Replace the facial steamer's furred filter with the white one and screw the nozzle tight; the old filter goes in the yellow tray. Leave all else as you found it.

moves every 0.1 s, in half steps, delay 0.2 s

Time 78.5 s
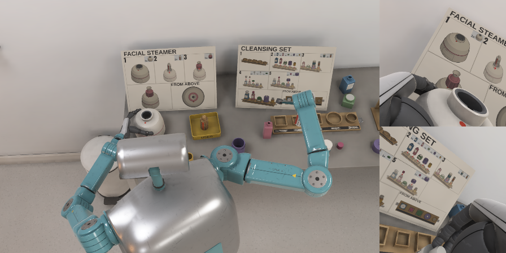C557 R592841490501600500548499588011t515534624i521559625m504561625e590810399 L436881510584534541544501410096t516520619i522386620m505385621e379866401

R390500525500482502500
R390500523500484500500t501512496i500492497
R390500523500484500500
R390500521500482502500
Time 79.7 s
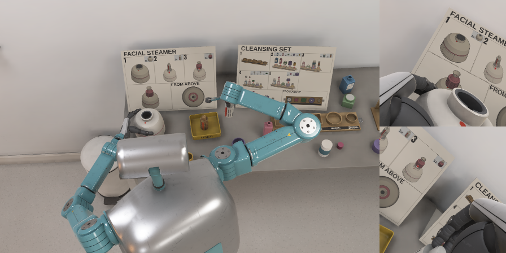C557 R521841503500600500511500599011t515534624i521559625m504561625e583810456 L436881510584534542544501410096t516520619i522387620m505385621e379866401

R389502513500482500500e409530603
R389502511500482500500t501512497i499493498e405522589
R387498511502482500500t501510497i499494498
R387500511500482502500t501512497i499493498e403506562
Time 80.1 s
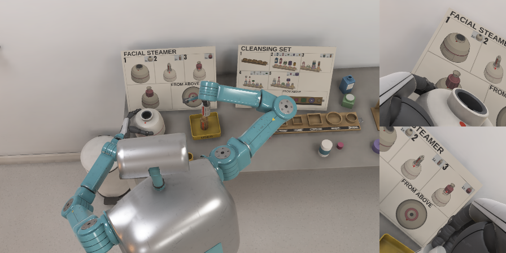C557 R494841506501600500497500600011t515534624i521559625m504561625e564817479 L436881510584534542544501410096t516520619i522387620m505385621e379866401

R387502511500482502500t501510497i500493498m501496498e410486549
R389500511502482500500e413478539
R389500511502482500500t501511497e407488533
R389500511500482502500m500495498e406498526
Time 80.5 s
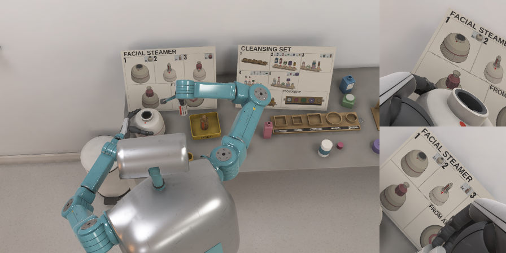C557 R470841508501600500484500599011t515534625i521559625m504561625e543815491 L436881510584534541544501410096t516520619i522387620m505385621e379866401

R391504509500484502500e408500519
R395508510500484502500
R415514507502484502500t500510497i499494498
R443522507502488502500t500509497m501496498
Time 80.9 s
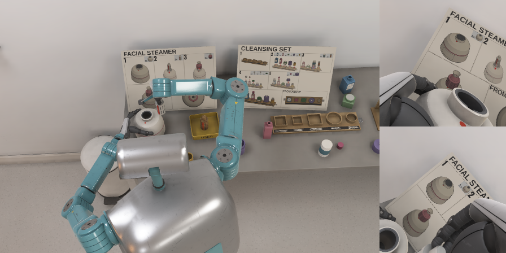C557 R449841510501600500474500597011t515534625i522559625m504561625e523815495 L436881510584534541544501410096t516520619i522387620m505385621e379866401

R471518506
R492508501500498502500
R498502500t501510497
Rt501512496i499492497m500495498
